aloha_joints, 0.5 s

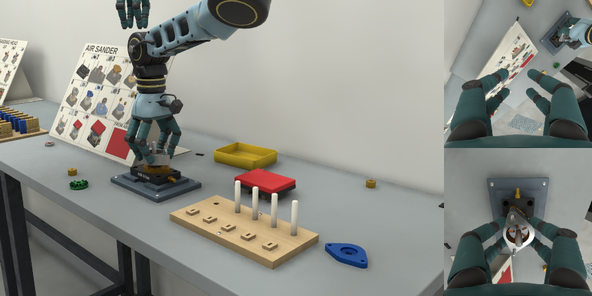R joints 60 15 -104 95 -122 73 88, 335 1 952, -1 -1 -100, -100 0 1, 32, tips 19 -24 130, 19 24 130, -19 25 131, -19 -24 131. L joints 101 54 -100 112 -85 87 -82, 442 203 1215, 0 0 -100, -76 -65 0, 28, tips 18 22 131, 19 -22 131, -19 -22 131, -19 22 131. Torso joints 932. Base. Camera -238 -785 1258, 67 68 -29, 71 -70 -1
[1.760, 0.947, -1.738, 1.961, -1.478, 1.515, -1.437, 0.25, 0.018, 0.022, 0.131, 0.019, -0.022, 0.131, -0.019, -0.022, 0.131, -0.019, 0.022, 0.131, 1.049, 0.264, -1.822, 1.651, -2.123, 1.276, 1.535, 0.29, 0.019, -0.024, 0.130, 0.019, 0.024, 0.130, -0.019, 0.025, 0.131, -0.019, -0.024, 0.131, 0.932, 0.000, 0.000, 0.000]

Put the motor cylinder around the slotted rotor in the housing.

[1.760, 0.947, -1.738, 1.962, -1.478, 1.515, -1.437, 0.25, 0.019, 0.022, 0.130, 0.019, -0.022, 0.131, -0.019, -0.023, 0.131, -0.019, 0.023, 0.131, 1.037, 0.258, -1.829, 1.629, -2.132, 1.261, 1.529, 0.15, 0.018, -0.006, 0.124, 0.019, -0.005, 0.118, -0.019, -0.006, 0.117, -0.019, 0.006, 0.118, 0.932, 0.000, 0.000, 0.000]
